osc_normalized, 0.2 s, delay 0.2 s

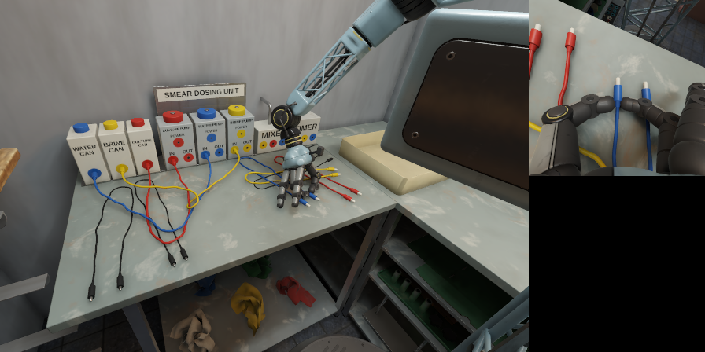R 484 -202 807, -60 6 -80, -5 99 11, 8, tips 0 -15 157, 30 119 162, 0 16 160, -30 121 160. Camera 119 391 1332, 59 -58 -56, -67 -74 7

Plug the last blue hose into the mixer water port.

[0.003, 0.000, 0.042, 0.000, 0.000, 0.000, 1.00, 0.000, 0.049, -0.028, 0.000, -0.006, 0.001, 0.000, -0.065, -0.040, 0.000, -0.007, 0.006]
